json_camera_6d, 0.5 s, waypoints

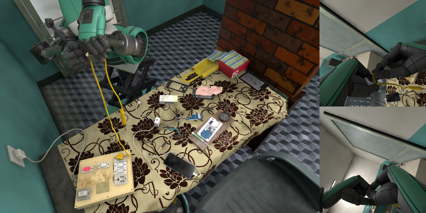R -214 -171 578, 86 -5 -50, -27 79 -55, 0, tips 16 41 124, 17 51 126, 7 45 63, -10 43 56, -22 42 51. L -173 -151 588, 25 61 75, 29 -79 54, 0, tips 16 -39 126, 17 -54 126, 6 -45 62, -10 -43 56, -22 -42 51. Camera 937, -7 -58 -81
{"right": {"position": [-0.214, -0.171, 0.578], "rotation": [-0.424, -0.612, -0.668, -0.274, 0.790, -0.549], "gripper": 0.000, "thumb": [0.016, 0.041, 0.124], "index": [0.017, 0.051, 0.126], "middle": [0.007, 0.045, 0.063], "ring": [-0.010, 0.043, 0.056], "little": [-0.022, 0.042, 0.051]}, "left": {"position": [-0.173, -0.151, 0.588], "rotation": [-0.923, -0.085, 0.376, 0.294, -0.787, 0.542], "gripper": 0.000, "thumb": [0.016, -0.039, 0.126], "index": [0.017, -0.054, 0.126], "middle": [0.006, -0.045, 0.062], "ring": [-0.010, -0.043, 0.056], "little": [-0.022, -0.042, 0.051]}}

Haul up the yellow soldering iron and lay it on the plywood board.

{"right": {"position": [-0.220, -0.175, 0.574], "rotation": [-0.435, -0.612, -0.661, -0.276, 0.789, -0.549], "gripper": 0.000, "thumb": [0.017, 0.062, 0.115], "index": [0.021, 0.029, 0.116], "middle": [0.007, 0.044, 0.063], "ring": [-0.010, 0.044, 0.055], "little": [-0.021, 0.041, 0.052]}, "left": {"position": [-0.176, -0.153, 0.585], "rotation": [-0.923, -0.085, 0.376, 0.294, -0.788, 0.542], "gripper": 0.000, "thumb": [0.017, -0.057, 0.119], "index": [0.019, -0.037, 0.119], "middle": [0.006, -0.045, 0.064], "ring": [-0.010, -0.042, 0.057], "little": [-0.022, -0.042, 0.052]}}
